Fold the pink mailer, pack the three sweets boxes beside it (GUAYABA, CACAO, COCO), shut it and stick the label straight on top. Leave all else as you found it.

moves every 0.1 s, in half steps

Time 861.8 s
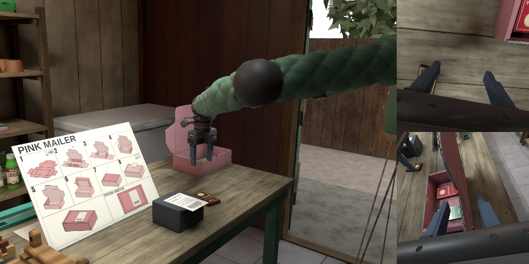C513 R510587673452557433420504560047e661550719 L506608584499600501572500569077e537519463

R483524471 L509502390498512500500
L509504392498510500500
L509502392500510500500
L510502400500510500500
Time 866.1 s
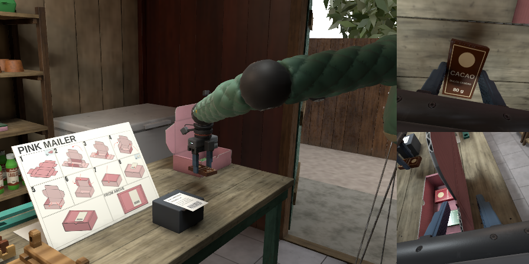C513 R506591667452557433420504560047e658552717 L506613577500600500574500567055e539519458

L493482606502490502500
L493482606500492500500
L494482605500490500500
L494482603500490500500
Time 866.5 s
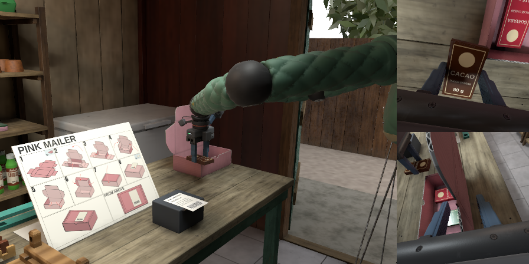C513 R507591668452557433420504560047e658552717 L504609598500600500569500572055e532521477

L494480605500490502500e478504604
L494480605500490502500e482502604
L496482605502490502500e485504605
L496492601502492500500e490508602
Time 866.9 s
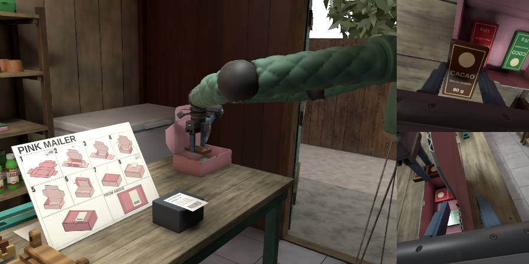C513 R507591668452557433420504560047e658552717 L503606620500600500564500577055e529521497

L496518579500494500500
L497548550500496500500
L500568524
L503576509
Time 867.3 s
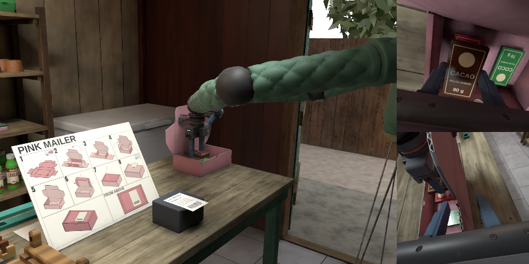C513 R507591668452557433420504560047e659552717 L502616630500600500562500579055e528526511

L502560498
L502544498e505520515
L502530500
L502528500500498500511
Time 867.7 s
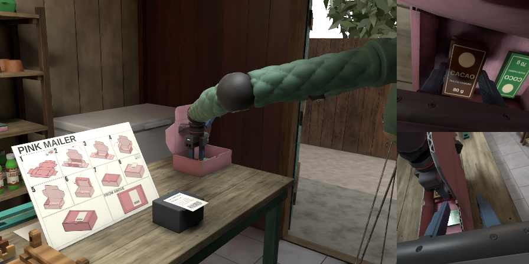C513 R507591668452557433420504560047e659551717 L502625630500600500562500579055e529531513

L502520498
hold
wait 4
L502500498
hold
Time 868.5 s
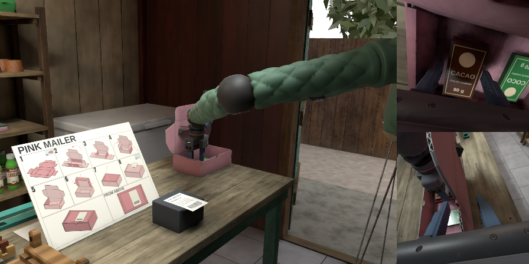C513 R507591668452557433420504560047e659552717 L502627630500600500561500579066e530532513

hold
L502500498
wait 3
L502492500
L502456500
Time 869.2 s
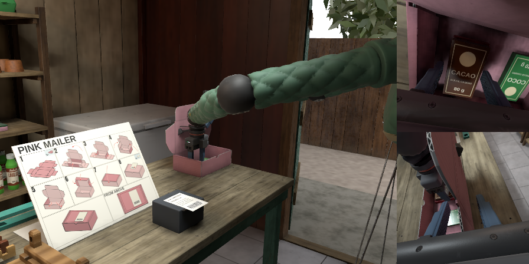C513 R507591668452557433420504560047e659552717 L502626629500600500561500579066e530532513

L500418498e491462492
L496400487501494496500
L492410474501488492500
L483440456501478484500
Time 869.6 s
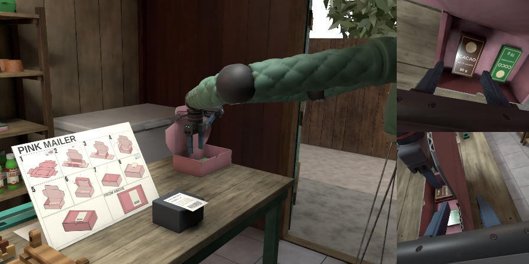C513 R507591668452557433420504560047e659552717 L500607626504600501556497582066e528524507

L479468446502472478500
L474486439502468476500e503504462
L474488439502468476500e505502458
L476486439500468476500
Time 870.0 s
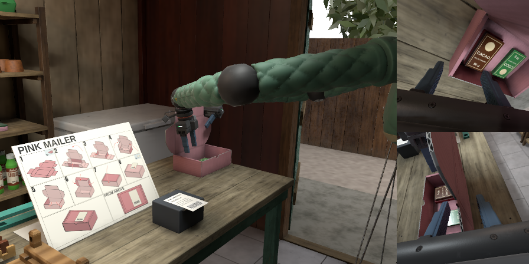C513 R507591668452557433420504560047e659552717 L495604614520598505535488593066e529523497

L476486439500468476500
L477488449502468476500
L472488454502466476500
L472486465502468476500
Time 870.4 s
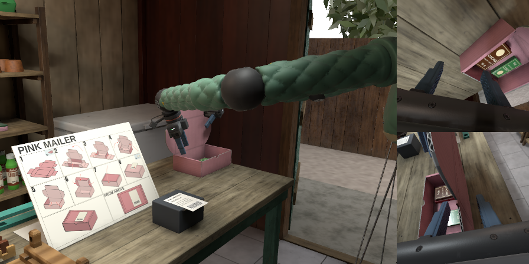C513 R507591668452557433420504560047e659552717 L489601603535593513510483598066e531525488

L472486473502468478500
L471486483502468478500
L467484492502468476500e500506514
L467486502502468476500
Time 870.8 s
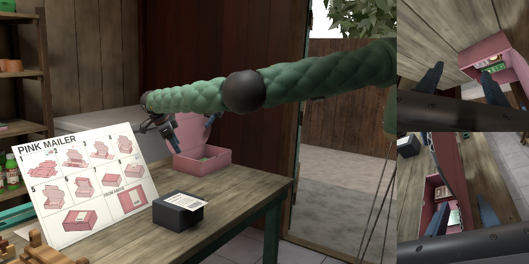C513 R507591668452557433420504560047e659552717 L482598600546586524484482597066e531527487

L465484512502468478500
L464486520502468478500
L463484528502468478500
L463486538502468478500
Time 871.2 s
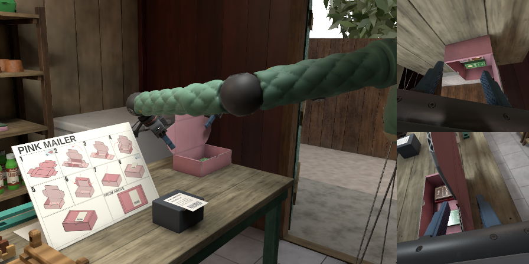C513 R507591668452557433420504560047e659552717 L474595604552577536460485590066e531529493

L459484548502468478500
L458484555502468476500
L457484557502468476500e499512587
L457486557502466478500e496508589
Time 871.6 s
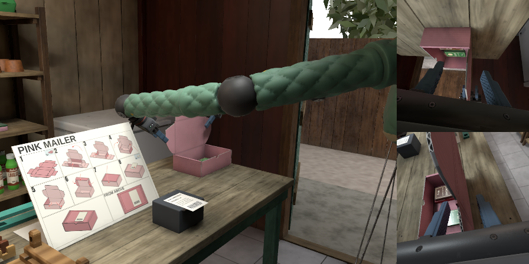C513 R507591668452557433420504560047e659552717 L464592615555567550438493578066e530532506

L455484557502466478500
L455482557502466478500
L460484556502470478500
L475490536500480486500
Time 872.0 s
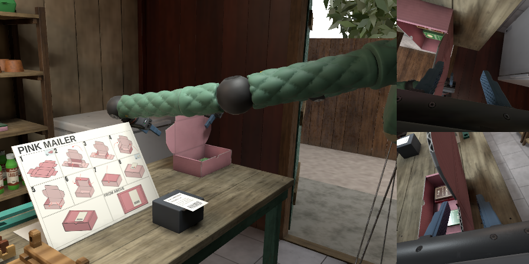C513 R507591668452557433420504560047e659552717 L455589627553557562422504563066e530534522

L493496515501492496500
hold
hold
hold
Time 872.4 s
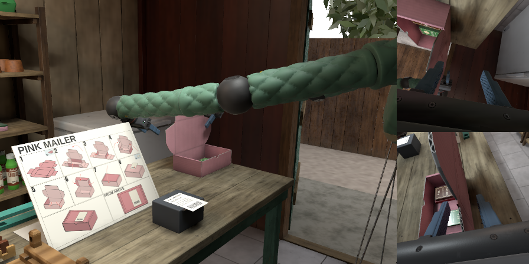C513 R507591668452557433420504560047e659552717 L454589627552557563421504562066e531534525

hold
L506498503
hold
hold
hold
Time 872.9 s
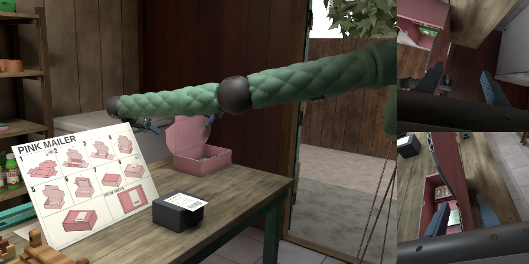C513 R507591668452557433420504560047e659552717 L454589628552557563421504562066e531534525

R502500502500500500477 L523514518502500500496
R500500502502502500460 L541526532502498502500
R500498502502502502460 L551526519
R500498502502502502460 L548512490e499512451
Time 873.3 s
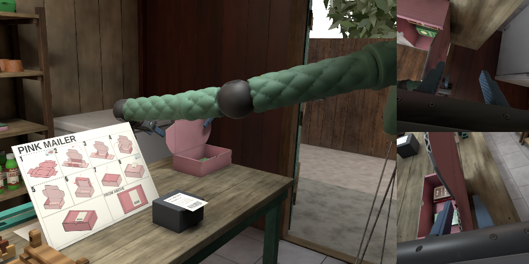C513 R506591668451557434421503561024e659551717 L461593632551558564421503561062e531537520

R502500500500500502476 L550504472e499504437
R502500498500500500500 L554500471e501504435
L561500486e504506446
L565498501500502500497
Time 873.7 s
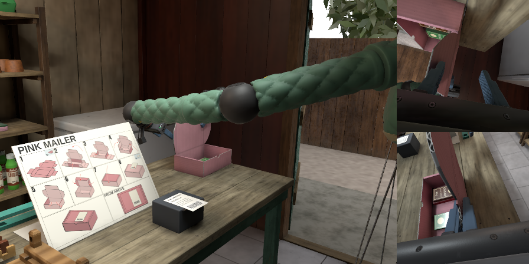C513 R506591668452557434420503560003e658552717 L471593627551558564421502561062e531537504

R502500502 L561498521
L557498532500500500473
L552500542
L541498544500500500478
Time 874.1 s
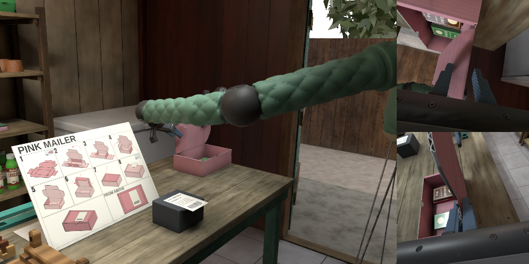C513 R506591669451557434421503561003e659552717 L482593632551558564421502561035e532538500

L528498546e500504535
L515500539502500500491e497502540
L510500526502500498484
hold
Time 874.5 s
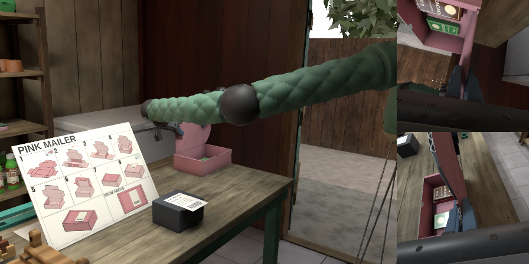C513 R506591669451558434421503561003e659551717 L484593639551558564421502561008e532538504

L505500505500500500500
hold
hold
R499500494500502500521
hold
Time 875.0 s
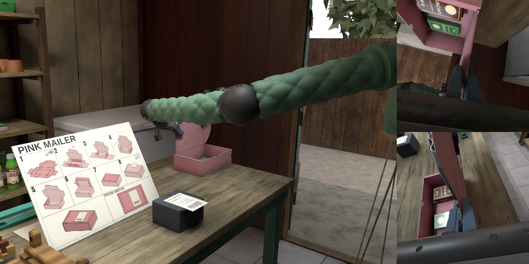C513 R506591669451558434421503561003e659551717 L484593639551558564421502562007e531538505

hold
hold
R517496519500500502506
R542490550
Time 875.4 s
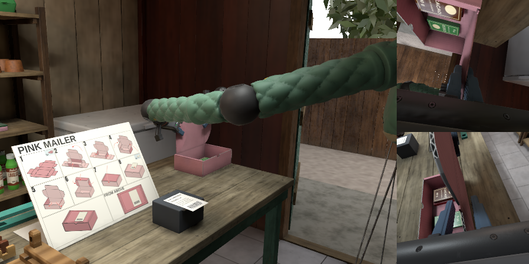C513 R507591669451557435421502561030e660552718 L485593640551557564421502562007e531538505

R562488576500500500505
R568486585
R565486583500500500506
R557488581
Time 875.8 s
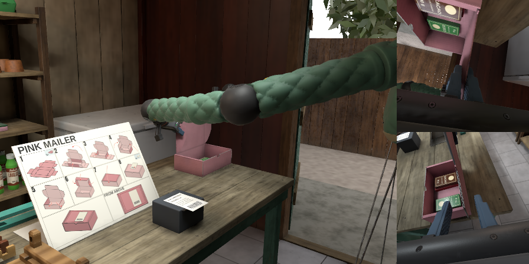C513 R519588685451557435421502562041e672550726 L485593639551557564421502562007e531538505

R527490578500500500511
R482496570
R442502539500498500509
R427510499
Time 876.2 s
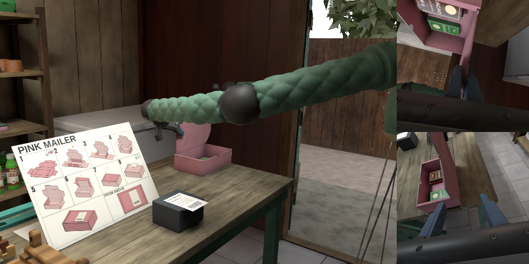C513 R517587699451557434421502561061e670549725 L485593639551557564421502561007e531538505

R431518467500500500500
R445528454
R472530450
R504524456e495510491
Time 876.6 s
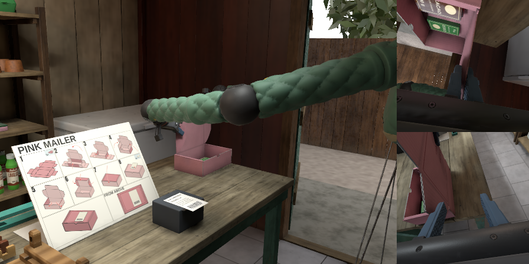C513 R506592691451557434421503561061e659551717 L485593639552557564421503561007e531538505

R529510462
R540502458
R537500450500500500504
R523500441
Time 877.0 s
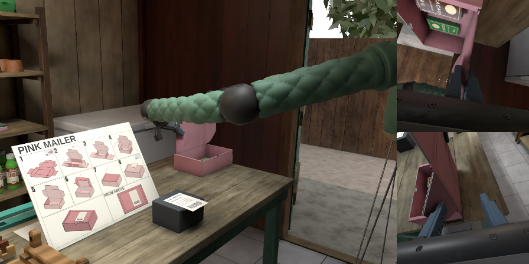C513 R512593683451557435421502562060e665552721 L485593639553558563422502563007e531538505

R505500436
R491500435500498500496
R481500438500498500472
R471498444
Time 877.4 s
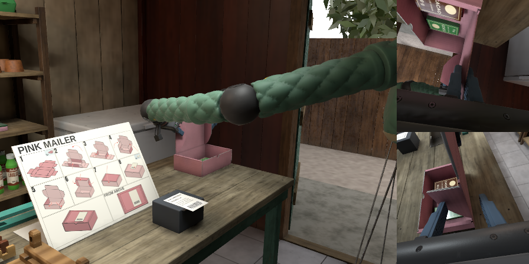C513 R511593670451558434421502561046e663553719 L485593639552557564421502562007e531538505

R467500458500502500470
R468500472
R475500481498500500483
hold
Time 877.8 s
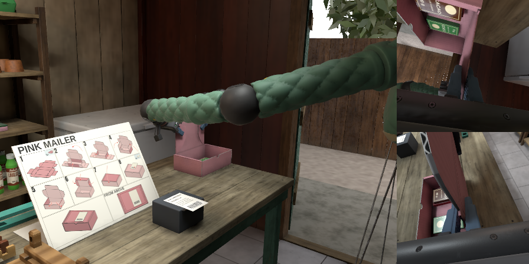C513 R505593665451558435421503561009e657553715 L484593639552557563422502562007e531538505

hold
R499500496500502502500
hold
hold
R509500497500502502518
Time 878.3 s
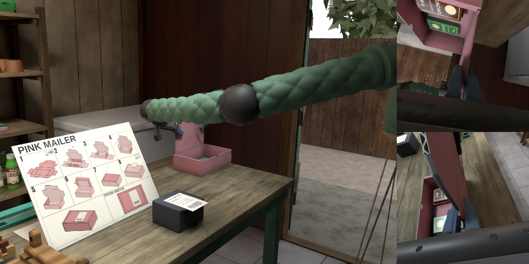C513 R505593665452558434420502560008e656553715 L484593639552557564421502562007e531538505

R520500503500504502540
R529500517500504500540
R535496535498502500539
R538480547
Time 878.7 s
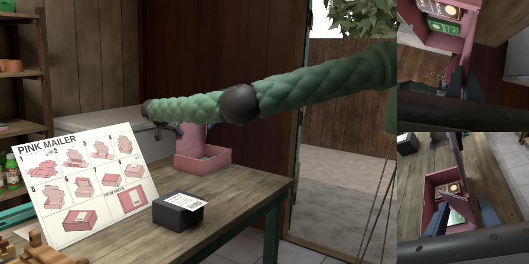C513 R510593669451557434421503561048e661553718 L485593639551557564421502561007e531538505

R542464560500500500509
R532446562507500497500
R514442559512500492494
R485446552519498485500
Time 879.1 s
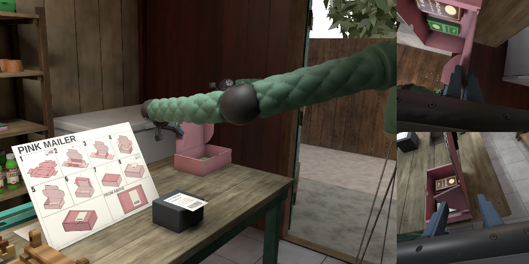C513 R514582682453563438421502562052e667546725 L485593639551557564421502561007e532538505

R459458548526498478495
R447466537532500477500
R446468529532500477500
R453476504532500477500
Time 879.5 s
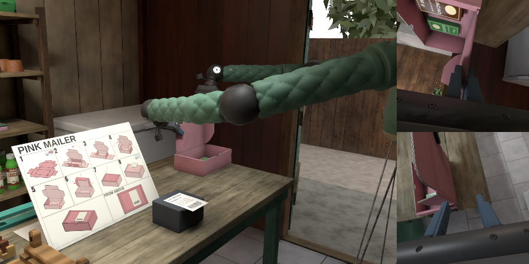C513 R504575689465581453421502561047e652529720 L485593639551557564421502561007e531538505

R456480476532500477500
R457486456533500475500
R458486452533500475497
R458486448532500477500
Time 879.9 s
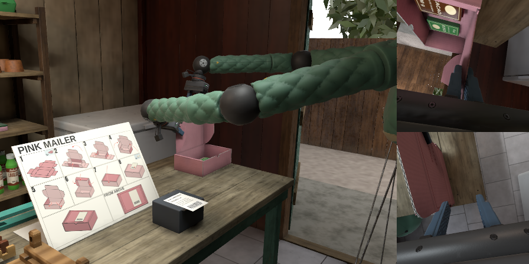C513 R494573681480594473421501562046e634516707 L485593639551557564421502561007e531538505

R460488450532500477500
R460488450532500477500
R463484445532500477500
R486484441525500482500
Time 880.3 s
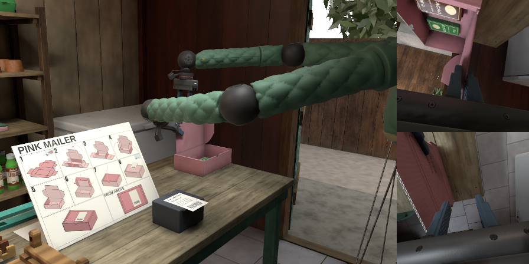C513 R486570670496600494421500562044e616507686 L485593639551557564421502561007e531538505

R509484437518498489500
R532492443509500494500
R545498451e511490518 Le500506514
R547512462
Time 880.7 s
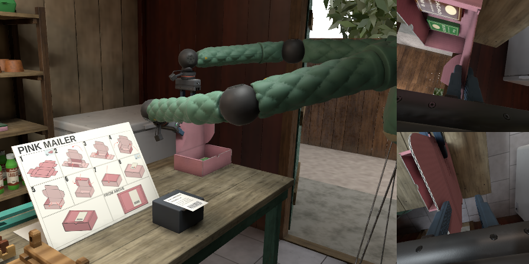C513 R492569659500600501421499562043e615502685 L485593639552557564422502562007e531538505

R543526465500500500506
R534542469
R524552478498500500505
R515554486
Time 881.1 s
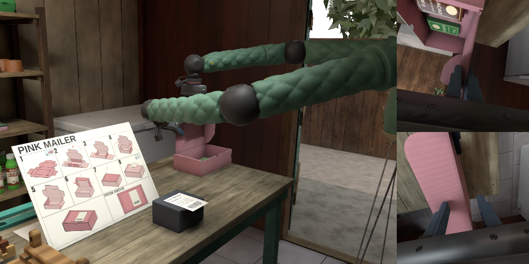C513 R498576654500600501421500562049e618504689 L485593639552557564422502562008e531538505

R508548491
R505532495
hold
hold
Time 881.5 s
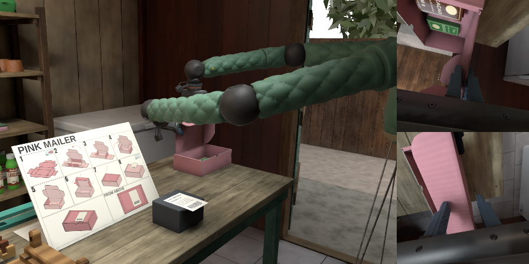C513 R498580654500600500421500562048e618507690 L485593639552557564422502562007e531538505

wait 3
L503498494500498500519
L500498486502498502540
L490498474502498502540
L478500464502500502535
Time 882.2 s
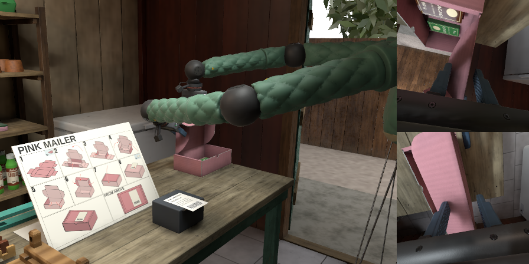C513 R498580653500600500421500562048e618507690 L484593636550557565421500562048e532538502

L466506451
R504506501500500500488 L453512445500500502500
R515510495 L440522481493498507485
R528516489502500502489 L440534532484500511475e491490610
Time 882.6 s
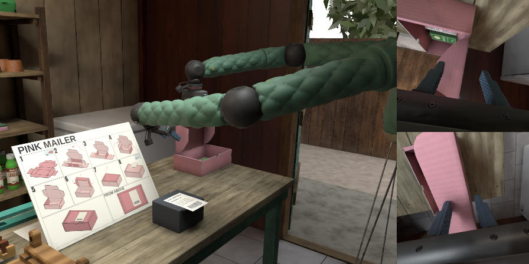C513 R499580653500600500421500562036e619507690 L474596628549559564421499561062e532539502

R537522484503500505500 L466542575477500516500e493484631
R540524483503500505500 L499544585474500520496e499484611
R537524476503500507500 L534544581474500522500e499486583
R532528477505500507503 L554540573474500522500
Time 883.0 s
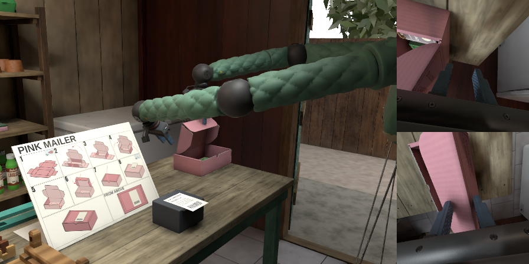C513 R506584649497600502421496562037e623507696 L472605643541574552421500562036e531535522

R530530477507500507500 L563538570474500522500
R530534477507500507500 L565538568476500518500
R528536481508500512500 L561540559486500512500
R527538483510500512500 L552536548493500507497e508506546
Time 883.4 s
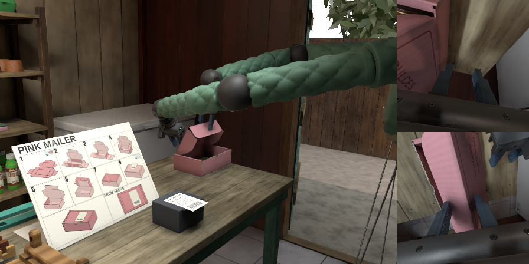C513 R512589644491599507422488561041e625508699 L484613657532586540421500562036e531533531

R525540482510500514500 L546528528497500504497
R521536485510500514500 L535514510500500502497
R516528491506500509500 L522510500
L510502500
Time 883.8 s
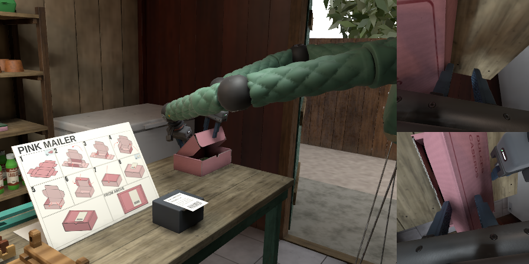C513 R516596641482597514423478560042e627509701 L491617660531587539421500562033e531534532

R502506502
hold
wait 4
L500500498
hold
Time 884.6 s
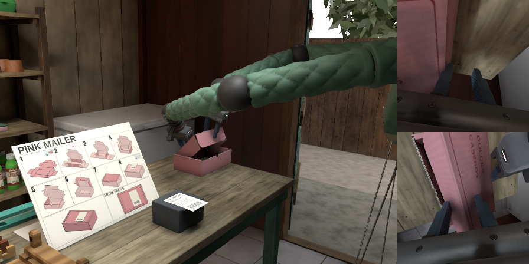C513 R516596641482597514423477560042e627509701 L491617660531587539421500562033e531534532

hold
hold
R506522499505500507503
R511536494510500514500 L504498499
